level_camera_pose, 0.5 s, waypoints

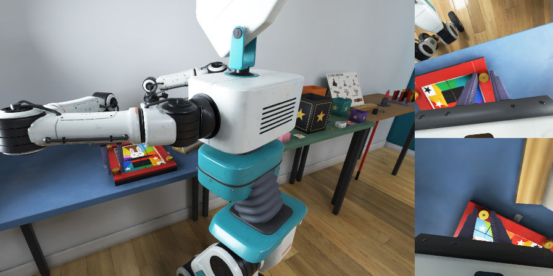R -246 461 994, 0 100 0, 73 0 -69, 33. L -328 463 706, 0 100 0, -93 0 -36, 33. Base. Camera 1323, 1 42 91, 100 -3 0
R439615498500600500573500431033 L418616427500600500407500464033 B500500500

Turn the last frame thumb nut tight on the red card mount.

R439615498500600500593500537033 L418615427500600500457500410033
